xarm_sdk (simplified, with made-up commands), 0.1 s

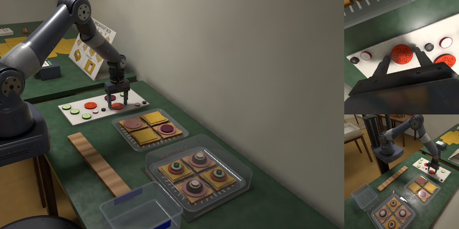R 557 206 830, -1 0 -100, -100 3 1, 71. Base. Camera -27 -1044 1599, 51 69 -51, 83 -56 6
arm.set_servo_cartesian([557.3, 205.9, 830.2, 179.7, -0.1, -91.7])
arm.set_gripper_position(550)
base.move(0.0, 0.0, 0.0)

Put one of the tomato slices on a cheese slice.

arm.set_servo_cartesian([557.3, 205.7, 826.3, 179.7, 0.1, -91.7])
